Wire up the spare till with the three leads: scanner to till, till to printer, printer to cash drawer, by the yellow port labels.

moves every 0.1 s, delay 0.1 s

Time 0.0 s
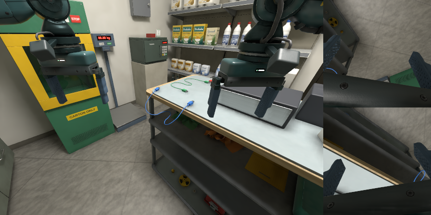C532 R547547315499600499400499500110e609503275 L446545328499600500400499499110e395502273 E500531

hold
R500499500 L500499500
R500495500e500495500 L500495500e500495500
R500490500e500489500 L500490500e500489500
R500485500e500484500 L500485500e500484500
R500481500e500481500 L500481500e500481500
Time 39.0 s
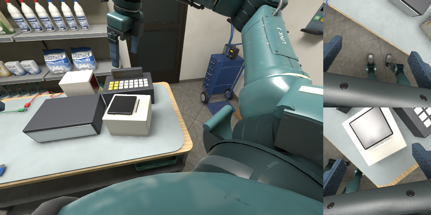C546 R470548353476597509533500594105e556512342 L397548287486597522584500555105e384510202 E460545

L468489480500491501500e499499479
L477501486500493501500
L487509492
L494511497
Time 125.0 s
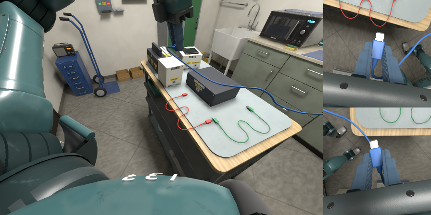C546 R598538303484597521581501559017e624510223 L514538351523597511544500410017e431509329 E530545

B514535486
B514536485
B515538485
B515538485
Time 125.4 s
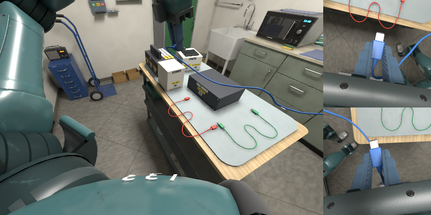C546 R598538303484597521581501559017e625510222 L514538351523597512544500410017e432509327 E530545

B516539485
B516539484
B516540484
B516541484
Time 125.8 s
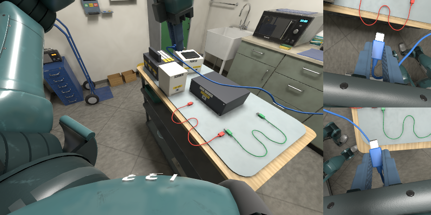C546 R598538303484597521581501559017e623510223 L514538351523597511544500410017e431509329 E530545

B516541484
B516541483
B516542483
B516542484
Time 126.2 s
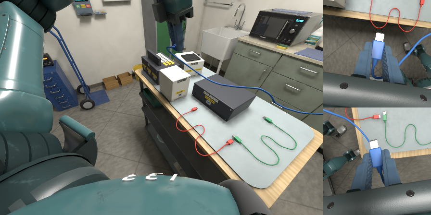C546 R598538303484597521581501559017e625510222 L514538351523597511544500410017e432509327 E530545

B516541484
B517541483
B516541484
B516541484
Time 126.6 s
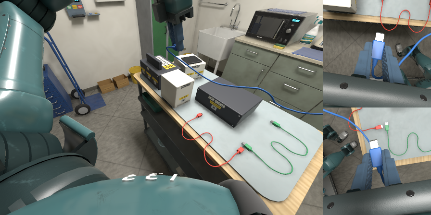C546 R598538303484597521581501559017e623510223 L514538351523597511544500410017e431509329 E530545

B516541484
B516540484
B516539484
B515538485
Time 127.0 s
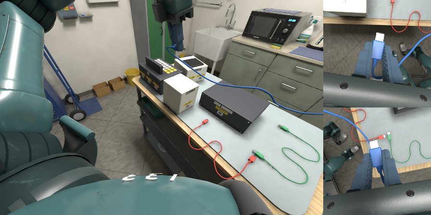C546 R598538303484597521581501559017e625510222 L514538351523597511544500410017e432509327 E530545

B514537485
B514536486
B514535486
B514534487
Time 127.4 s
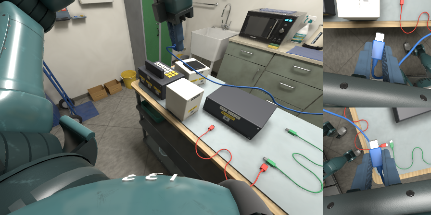C546 R598538303484597521581501559017e624510223 L514538351523597511544500410017e431509329 E530545

B513534487
B512532487
B512530488
B511528489
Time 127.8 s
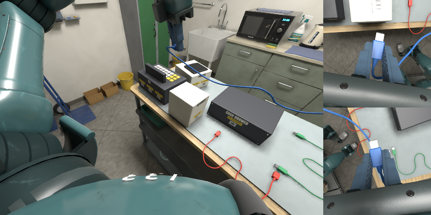C546 R598538303484597521581501559017e624510223 L514538351523597511544500410017e431509329 E530545

B510527489
B510526489
B510524491
B509522492
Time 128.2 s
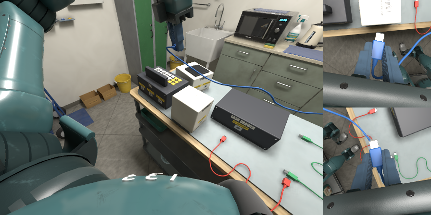C546 R598538303484597521581501559017e624510223 L514538351523597511544500410017e431509329 E530545

B508520492
B507519492
B506517493
B505515494
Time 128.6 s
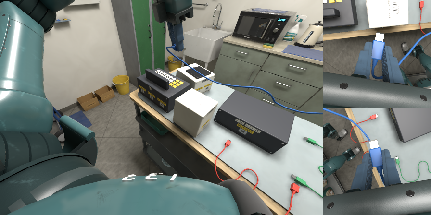C546 R598538303484597521581501559017e624510223 L514538351523597511544500410017e431509329 E530545

B505512495
B504511496
B503508497
B502507498
